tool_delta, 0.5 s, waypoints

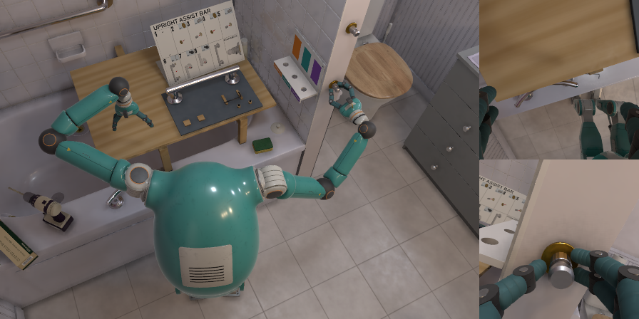R 437 1311 1170, -42 -2 91, 82 -44 37, 26, tips 0 -22 146, 12 20 146, -12 21 147. L -415 1356 998, 0 100 0, 100 0 7, 126, tips 0 75 145, 12 -74 147, -12 -74 147. Base. Camera 2329, 2 85 53, 100 -2 0

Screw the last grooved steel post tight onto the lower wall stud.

R500500500500500500476t500510498i500491500m500490499 L500500500 B500500500
